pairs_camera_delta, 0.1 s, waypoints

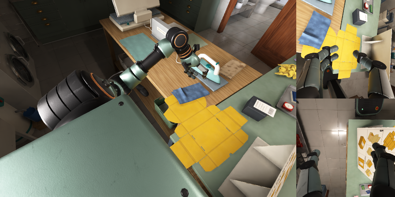R 544 435 279, 0 58 81, -58 -66 47, 126, tips 0 -75 146, 12 74 147, -12 74 147. L 252 -113 649, 61 52 61, 56 27 -79, 36, tips 0 27 146, 12 -26 146, -12 -26 146. Base. Head 54 54. Camera 1637, 0 -58 -81

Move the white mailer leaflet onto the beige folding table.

L: rotation rx=+0.3 ry=-0.5 rz=+0.2 grip=+1 thumb thumb_x=+0 thumb_y=+0 thumb_z=-1 index index_x=+0 index_y=+0 index_z=+0 middle middle_x=+0 middle_y=+0 middle_z=+0 | base forward=-8 left=-126 turn_left=+0.1 | head pan=-0.3 tilt=+0.0
